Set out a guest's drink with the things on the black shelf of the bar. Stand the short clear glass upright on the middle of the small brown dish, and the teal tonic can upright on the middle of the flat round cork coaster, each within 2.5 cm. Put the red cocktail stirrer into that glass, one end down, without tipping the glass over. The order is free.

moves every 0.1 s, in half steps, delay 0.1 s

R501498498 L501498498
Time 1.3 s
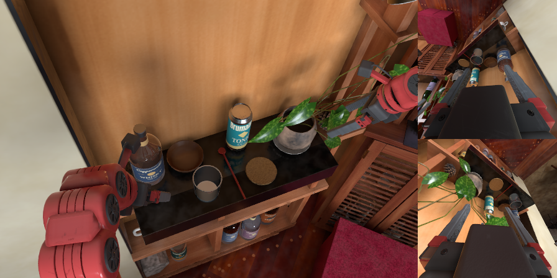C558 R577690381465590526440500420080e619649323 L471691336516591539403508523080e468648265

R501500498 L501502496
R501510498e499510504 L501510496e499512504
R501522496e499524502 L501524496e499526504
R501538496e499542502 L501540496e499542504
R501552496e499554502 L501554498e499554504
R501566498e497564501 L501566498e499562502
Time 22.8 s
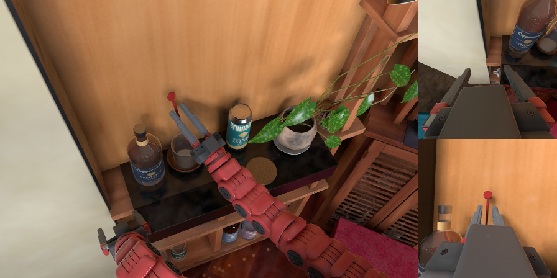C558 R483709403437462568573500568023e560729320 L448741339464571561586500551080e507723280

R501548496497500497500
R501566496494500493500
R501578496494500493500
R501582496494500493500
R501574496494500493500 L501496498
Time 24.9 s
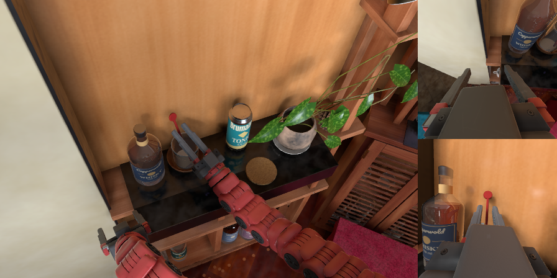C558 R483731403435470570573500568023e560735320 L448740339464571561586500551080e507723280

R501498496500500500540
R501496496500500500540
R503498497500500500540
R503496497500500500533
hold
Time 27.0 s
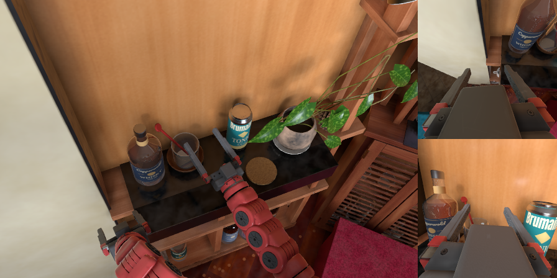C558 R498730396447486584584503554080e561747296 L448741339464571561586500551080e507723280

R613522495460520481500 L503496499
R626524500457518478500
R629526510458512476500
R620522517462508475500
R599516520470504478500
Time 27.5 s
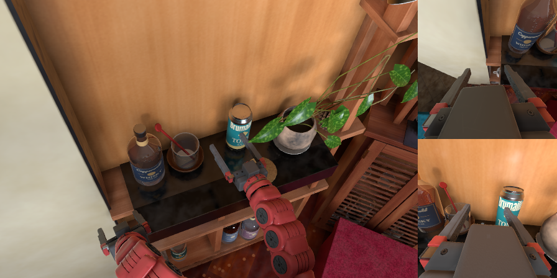C558 R521736396457516589590503543080e559744291 L448740339464571561586500551080e507723280

R575508517478502483500
R543504510
R520500503493500495500
L501498496
hold
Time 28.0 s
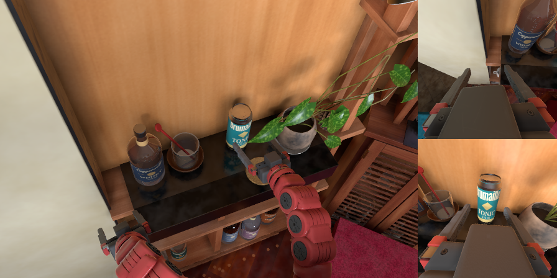C558 R532738399460530587591500542080e562741295 L448740339464571561586500551080e507723280

hold
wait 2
R502496501
hold
hold
R500498500
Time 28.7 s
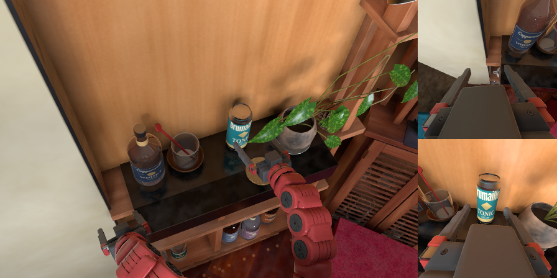C558 R532738399460531586591500542080e562740296 L448741339464571561586500551080e507723280

hold
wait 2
R493502512
R485506529
R474514552
R467522566
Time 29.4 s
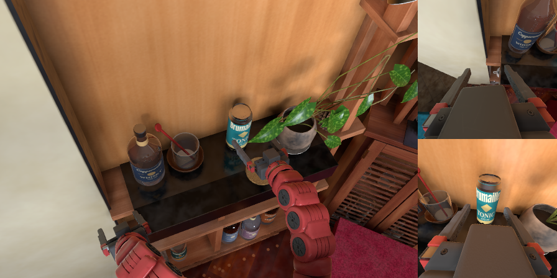C558 R530739403461531587591500541080e564740300 L448741339464571561586500551080e507723280

R464526574
R468524574
R473524560
R484518549
R489510530
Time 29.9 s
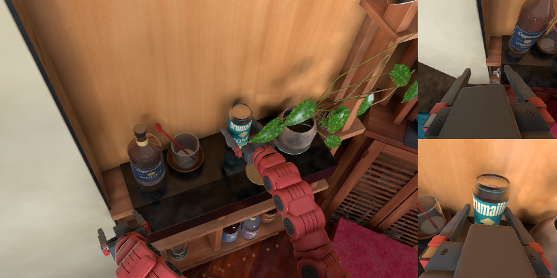C558 R524744417461531587591500541080e569738314 L448741339464571561586500551080e507723280

hold
hold
hold
hold
R501498498500500500460
R501498498500500500460
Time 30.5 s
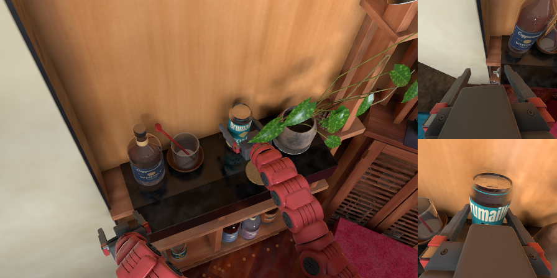C558 R523745419461531587591500541080e570737316 L449741339464571561586500551080e507723280

R501498498500500500460
R501496498500500500460
R501496498500500500490
R501496498500500500490
R501494496500500500490
R507480486500498500500
R518466470500494500500
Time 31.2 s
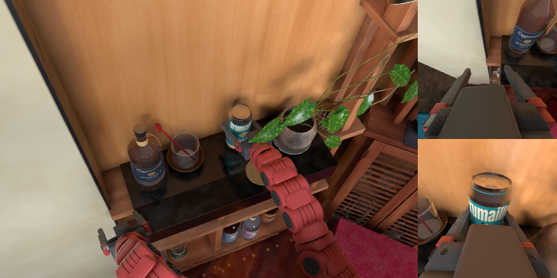C558 R523745419461531587591500541065e570737316 L448741339464571561586500551080e507723280

R538462439500488500500
R557468410500484500500
R572482394502482501500 L501496496
R575494391502482501500
R567500408502484501500e498526437 Le494502500
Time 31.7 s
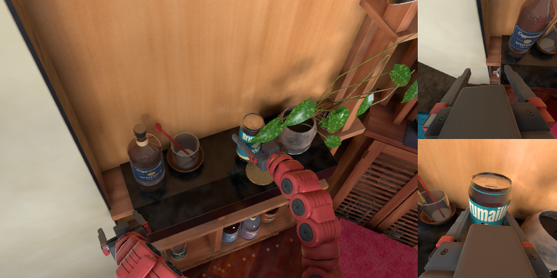C558 R531741405453532582587500550065e570739305 L448740339464571561586500551080e507723280

R551502427502486501500e506528462
R532498454e510522485
Re508512496
hold
hold
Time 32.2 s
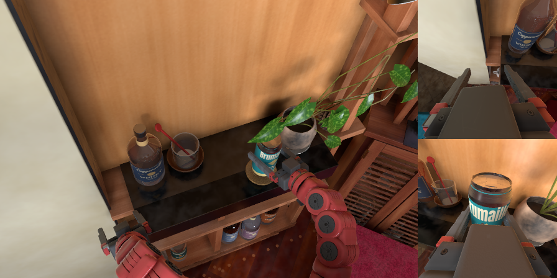C558 R540742394447531579583500555065e570743296 L449741339464571561586500551080e507723280

hold
hold
R501502496
R500510496500500500500
R500510496
hold
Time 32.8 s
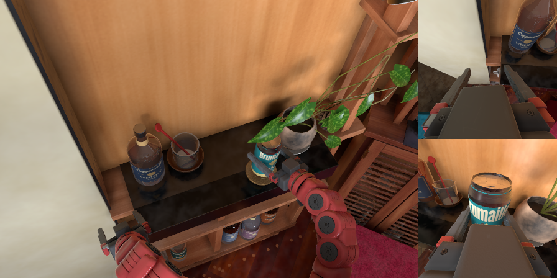C558 R540742394447531579583500556065e570744296 L448741339464571561586500551080e507723280

hold
hold
R501496496500500500515
hold
hold
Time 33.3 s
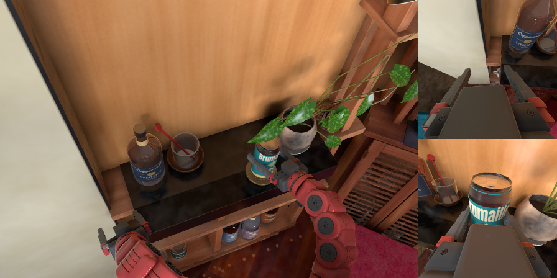C558 R540743394447531579583500556072e570744295 L448741339464571561586500551080e507723280

hold
R503498497
R513490482
R528480459
R546470430502500501500
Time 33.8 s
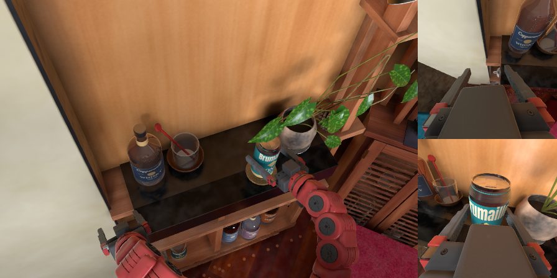C558 R541742392447531579583500556080e569744294 L448741339464571561586500551080e507723280

R560464407505500504500
R567474395512500509500
R569488396518500513500
R558500413521500512500
R549506437519502511500e536568443
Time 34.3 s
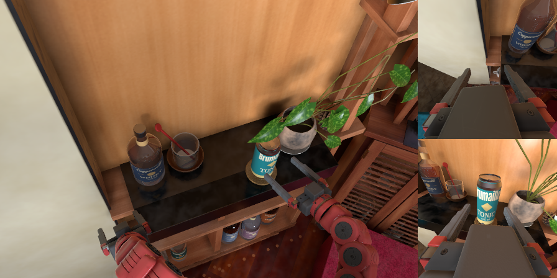C558 R552738375446523581583500556080e569746284 L448741339464571561586500551080e507723280

R531506456514500507500e554580465
R517504472509500505500e551568483
hold
hold
hold
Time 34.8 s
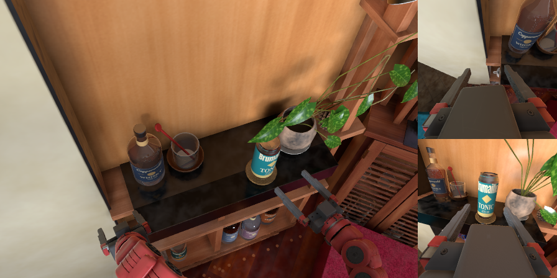C558 R557739368445515582583500555080e577758276 L448741339464571561586500551080e507723280

hold
hold
hold
hold
hold
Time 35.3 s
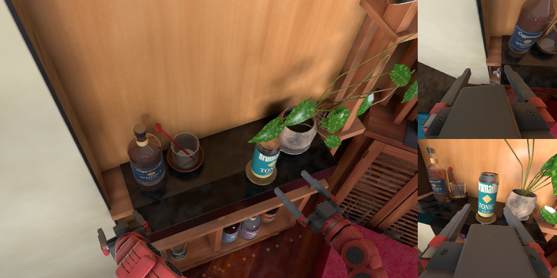C558 R557739368445514582583500556080e577759275 L448741339464571561586500551080e507723280

hold
hold
hold
hold
hold
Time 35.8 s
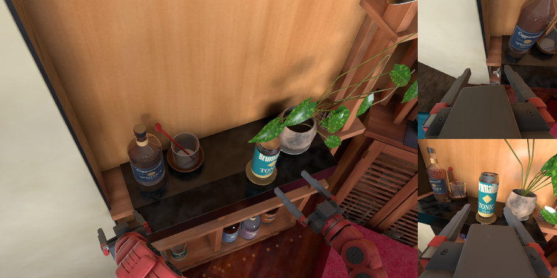C558 R557739368445515582583500556080e577759275 L448741339464571561586500551080e507723280

done
